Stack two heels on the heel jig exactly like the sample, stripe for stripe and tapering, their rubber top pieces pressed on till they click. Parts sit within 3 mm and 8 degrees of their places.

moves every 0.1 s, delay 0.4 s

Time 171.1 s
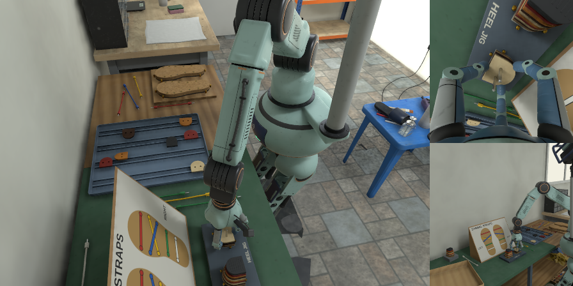C544 R508688351501600499402501481047t500468646i527516646m473515646e527556401

Rt500494500i505503500m494504500
Rt500496500
hold
hold
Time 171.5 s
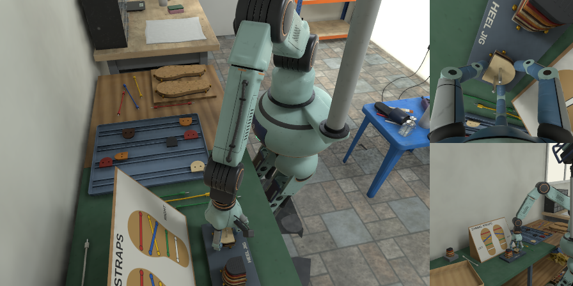C544 R508688351501600499402501481054t500464646i530517646m470517646e527556401

hold
R500494500
R500487500
R500477500
R500470501
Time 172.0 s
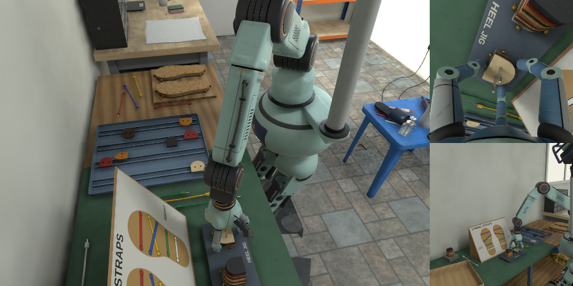C544 R508688351501600499402501481063t500460646i534520646m465520646e527556401

R500471502
R499478504501502500500t500499501i501501501
R496485513501506500500
R493490526500510500500
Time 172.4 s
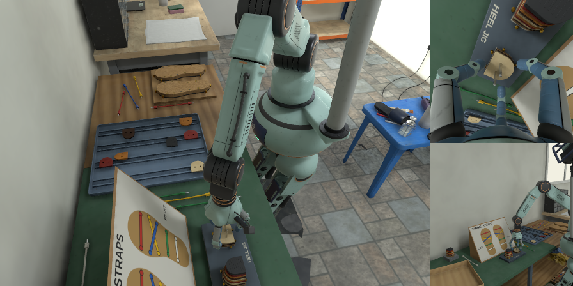C544 R508681351501600499402501481063t500460646i534520646m465520646e529550405

R490495539500515500500
R487498547501519500500
R486500552501521499500
R486501552501521500500
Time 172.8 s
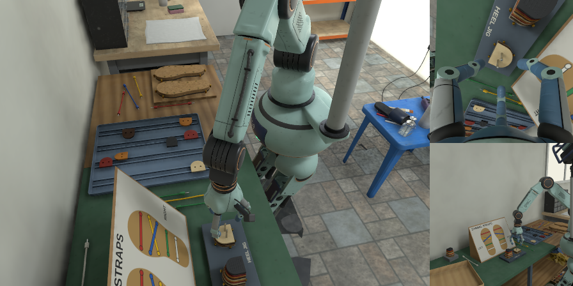C544 R507672355501600499401501487065t500459647i535520647m465520646e530544411

R486501553501521500500
R487501552501521500500
R486501553501521500500
R486501552501521500500
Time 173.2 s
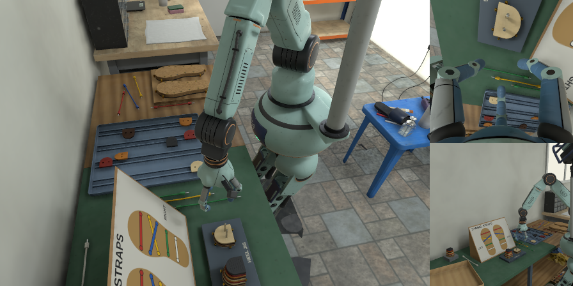C544 R501671376501600499401501515065t500459647i535521647m465520646e527537422

R486501552501521500500
R486501553501521500500
R486501553501521501500
R486501552501521501500
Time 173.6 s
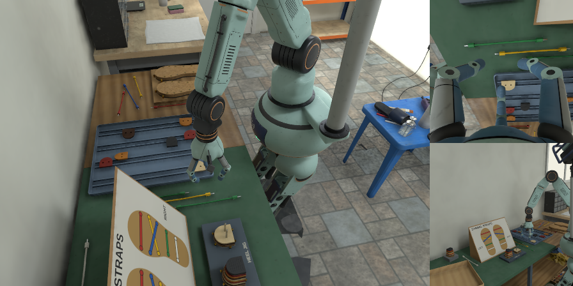C544 R495672399501600499411501545065t500459647i535521647m465520646e523533433

R486501552501521500500
R486501552501521500500
R485501553501521500500
R485502552501521500500
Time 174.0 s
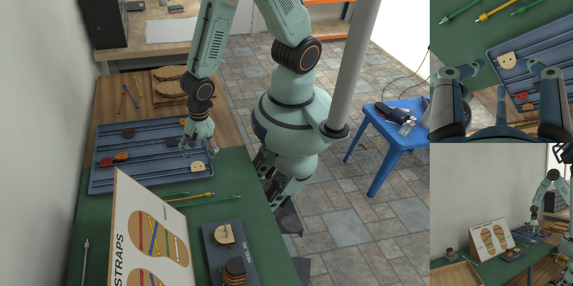C544 R489672422501600499430501571065t500459647i535521647m465520646e520531445

R486505551501520500500
R487509547502519501500
R490516536502514501500
R493522523501509500500
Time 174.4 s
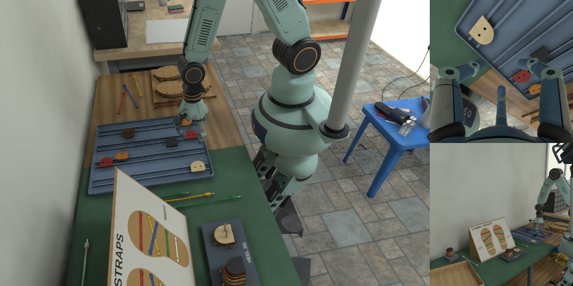C544 R483673445501600499456502590065t500459647i535521647m465520646e516530456

R496521511
R498515503
R500507500
R500503500
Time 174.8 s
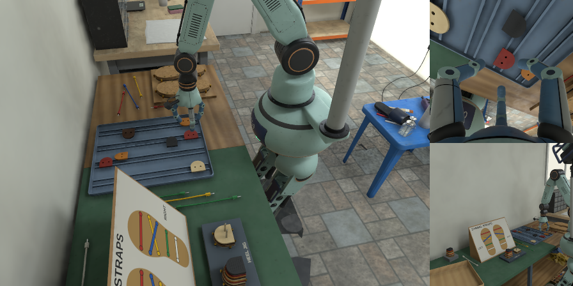C544 R478678463500600499479501598065t500459647i535521647m465520646e509535464

hold
hold
hold
R501505500
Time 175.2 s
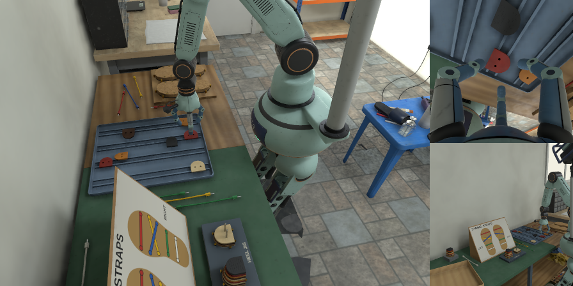C544 R477683464500600500481500598065t500459647i535521647m465520646e505538464

R501512500
R500518500
R500521500500499500500
R501518500
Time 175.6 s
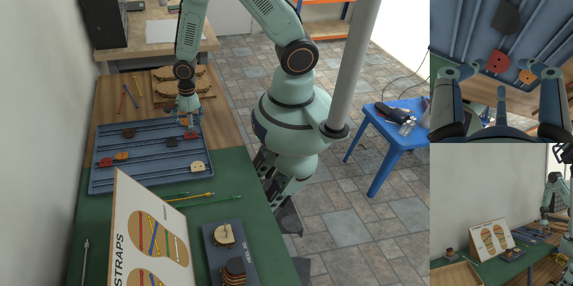C544 R478685464500600500481500598065t500459647i535521647m465520646e505538464

R501512500
R500506500
hold
hold
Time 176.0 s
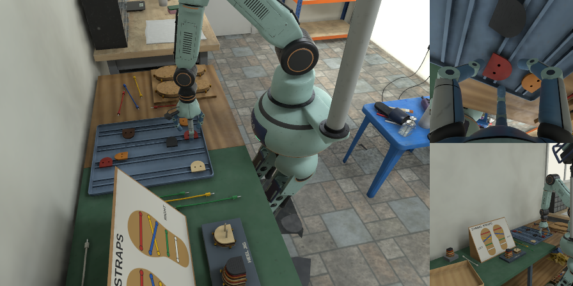C544 R478692464501600500480500598065t500459647i535521647m465520646e498545464

Rt500506500i495497500m504498501
hold
Rt500506499m504498500
Rt500506500i495497500m505497500
Rt500505500i495497500m505497500
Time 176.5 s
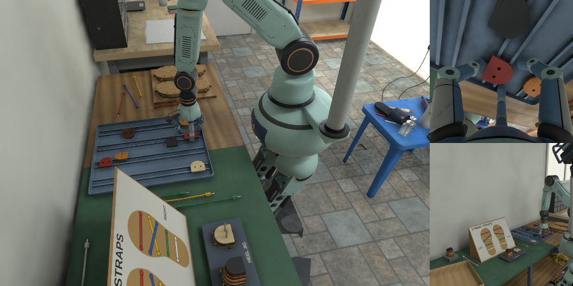C544 R478694464500600500480500598065t500460647i535521647m465520646e497546464

Rt500505500i495497500m504497500
Rt500501500i495497500m500499500
Rt500508498i490494497m509494497
Rt500515494i481489492m519489492
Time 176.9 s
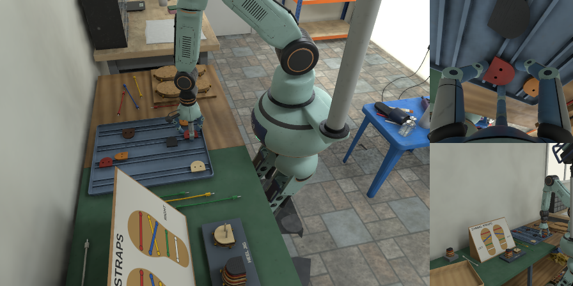C544 R478694464500600500480500598051t500468647i530518647m471517647e497546464

Rt500521491i474485487m526485487
Ri475485488
hold
hold
R500495500
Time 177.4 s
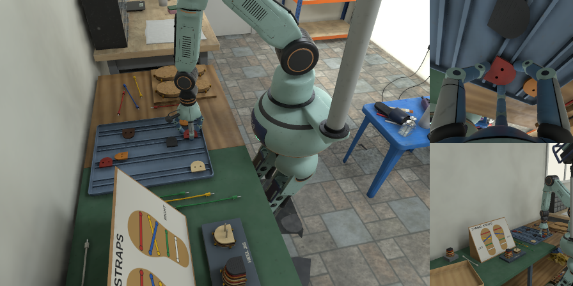C544 R478694464500600500480500598046t500470646i528516647m473516646e497546464

R500489500
R500481500
R500473499
R501464497500499500500
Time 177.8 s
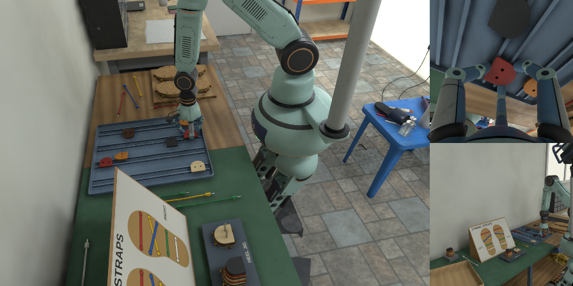C544 R478693464500600500480500598045t500471646i527516647m473516646e498545464

R502459493500497500500
R505462483500493500500
R508470473500489499500
R510482461500485499500
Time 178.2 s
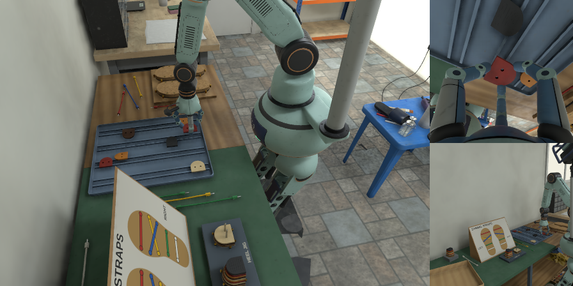C544 R478682464500600500480500598045t500471646i527516647m473516646e507536464

R512491453500481500500
R513497450499479500500
R513500449499479499500
R514501448499479499500
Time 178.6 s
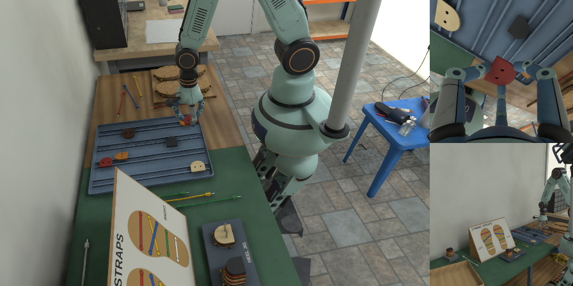C544 R481668453500600500465500594045t500471646i527516647m473516646e520528459

R514501448499479500500
R514500448499479500500
R514500447499479500500
R514501448499479500500
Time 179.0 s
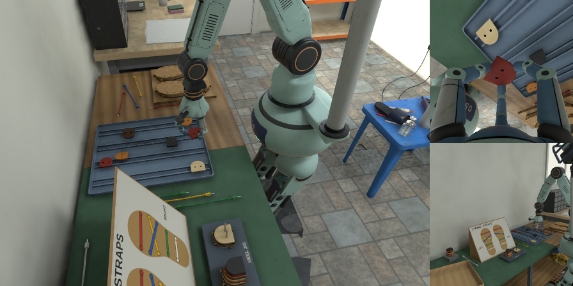C544 R487668428500600500435500576045t500471646i527516647m473516646e523528449

R514501448499479499500
R514501448499478499500
R514501447499478499500
R514501448499479500500
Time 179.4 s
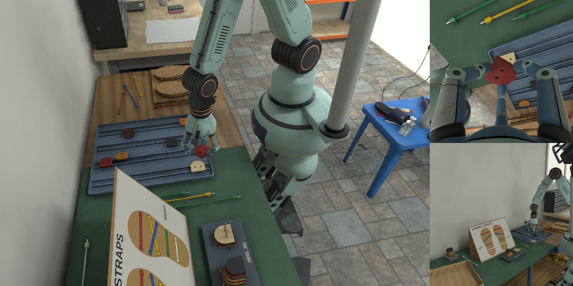C544 R493667409499600500417499555045t500471646i527516647m473516646e526529438

R513500449498480500500
R514500448499479500500
R513501449499479500500
R513502450499480500500
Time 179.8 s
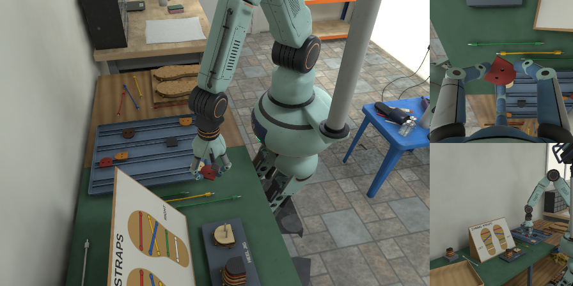C544 R499668386500600500403500526045t500471646i527516647m473516646e528533427

R512503454499481500500
R510506463499485500500
R507509473499489499500
R504511485499494499500
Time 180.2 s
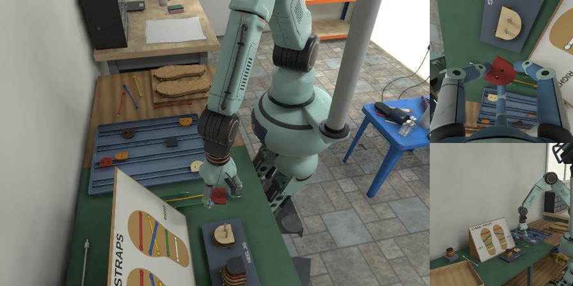C544 R505668364500600500400500495045t500471646i527516647m473516646e531539416

R502510495499498500500
R500506499
hold
hold
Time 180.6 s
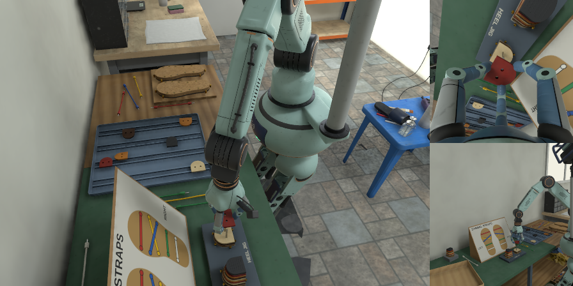C544 R508671352501600500403500478045t500471646i527516647m473516646e532545408

hold
hold
R500504501
R501507501499501500500
R501509500
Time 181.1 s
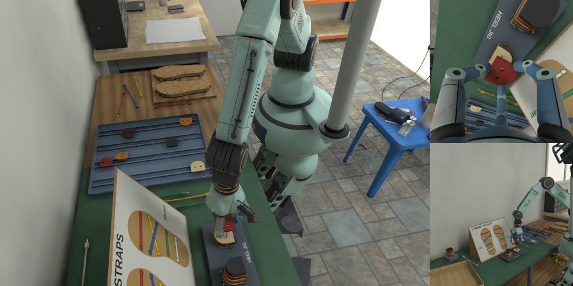C544 R508673351500600499403500477045t500471646i527516647m473516646e531546407

R500509500
R500509500
R500508500
R500508500
R500508500
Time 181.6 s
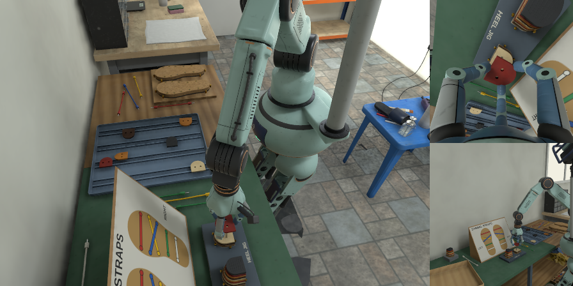C544 R509676351500600498402500478045t500471646i527516647m473516646e531548406

R500509500
R500510500
R500512500
R500513500
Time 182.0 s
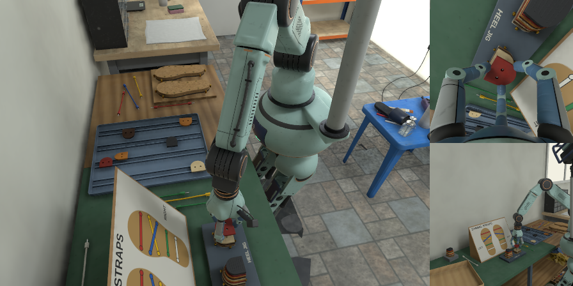C544 R509680352500600498402500478045t500471646i527516647m473516646e530550404

R500511500
R500507500t500515495i481488492m519489492
Rt500505498i493496498m507496498
R500501500t500499500i501500500m499500500
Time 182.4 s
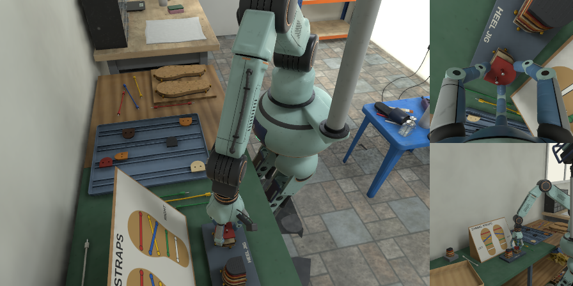C544 R509684351500600498402500478045t500471646i527516647m473516646e529553402

Rt500497500i503502500m497501500
Rt500496500i504502500m496502500
Rt500492500i506503500m494504500
Ri504502500m496503500
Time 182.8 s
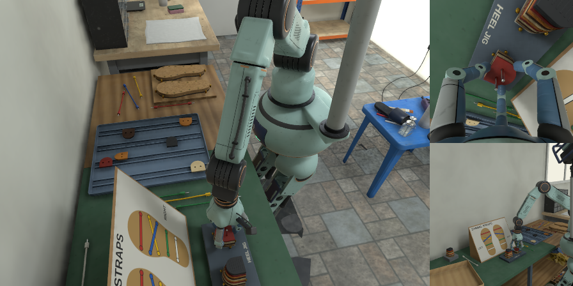C544 R509687352500600498402500478049t500469646i529517647m471517646e528554401

Rt500496500i502501500m498501500
hold
hold
R500494500
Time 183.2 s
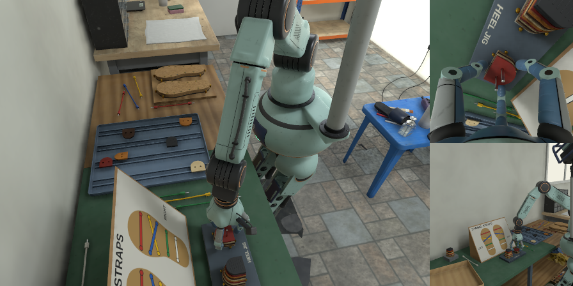C544 R509687352500600498402500478061t500462647i534520647m467520646e528554401

R500487500
R500478500
R500472501
R500473501500499500500
R499480505500498500500t500505500i495497500m504498500
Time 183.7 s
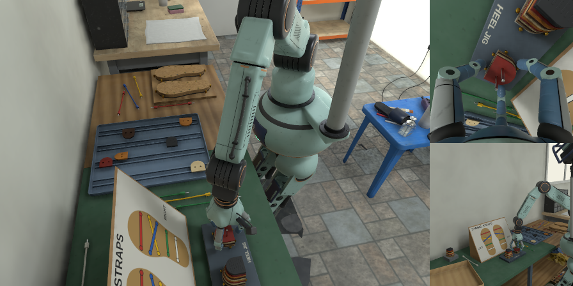C544 R509684351500600498402500478062t500461647i534520647m466520646e529553403

R496486515500495500500
R492491526501492500500t500505500i495497500m504498500
R489495537501489500500t500505500i496497500m504498500
R487498545500486500500t500501500i499499500m501499500
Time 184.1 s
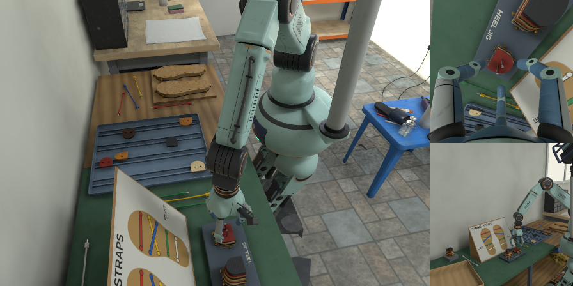C544 R509675352500600497403499477062t500461647i534520647m466519646e531546408

R486500551500484501500t500505499i493496498m507496499
R486501551501484501500t500501500i498499500m502499500
R486501550501484500500t500507498i491495497m508495497
R486501551501484500500t500499501i502501501m499500501
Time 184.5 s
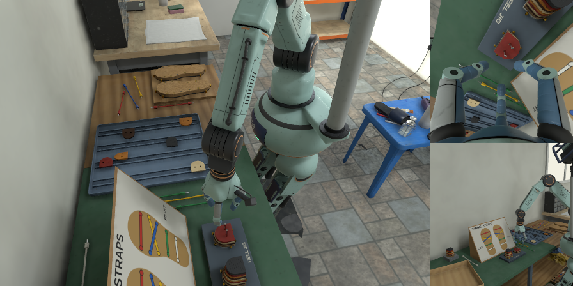C544 R505671365500600498407499464049t500468647i528516647m471517646e529539417

R486501552501484501500m498501501
R486501550501484501500t500497501
R486501551501484500500
R486501551502484500500
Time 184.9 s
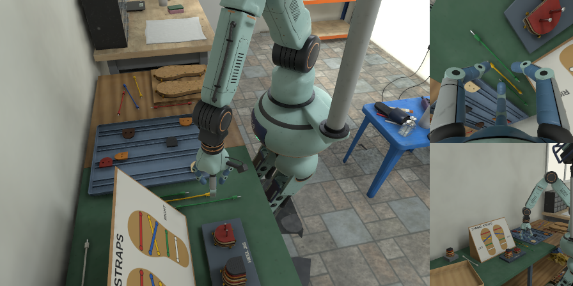C544 R499672387500600497418499442037t500473645i522513645m477513645e525534428

R486500550502484501500
R486501551501484501500
R486501551501484500500
R485501551501484500500
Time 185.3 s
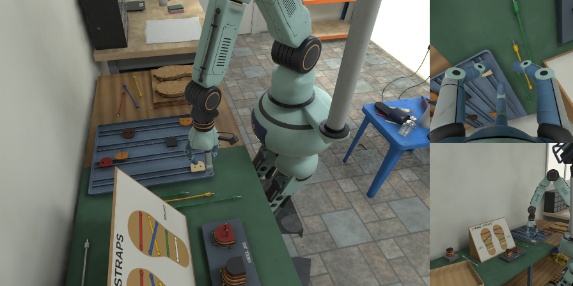C544 R492672409501600498434499425045t500470647i526515647m474515647e522531439

R485501551501484501500
R485501551501484501500
R486501550502484500500
R486501550502484500500
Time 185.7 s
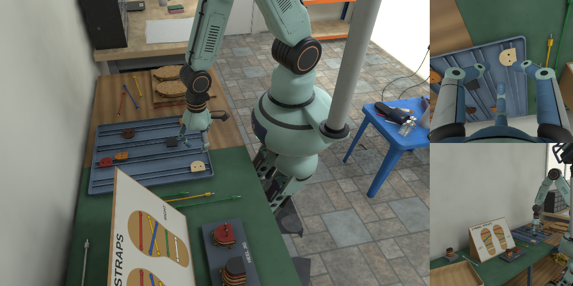C544 R486672431501600498455499411045t500470647i526515647m474515647e519530450

R485501552501483501500
R485502552501484501500
R485505550501485500500
R486510545502485500500
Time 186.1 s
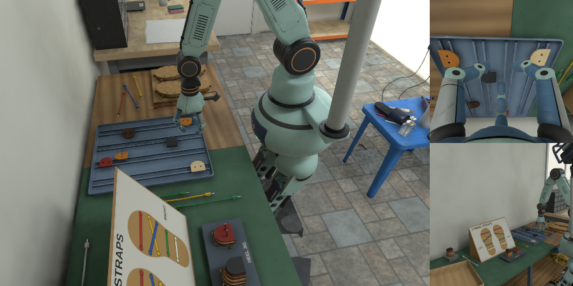C544 R480673453501600499477499403045t500470647i526515647m474515647e515530461

R490517533502489500500
R494521520501494500500
R496519509501497500500
R499514504
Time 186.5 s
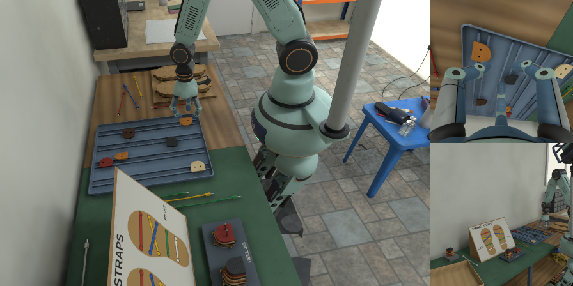C544 R474674475500600499501499400045t500469647i526515647m474515647e511533472

R500508501
R500503500500500501500
hold
hold
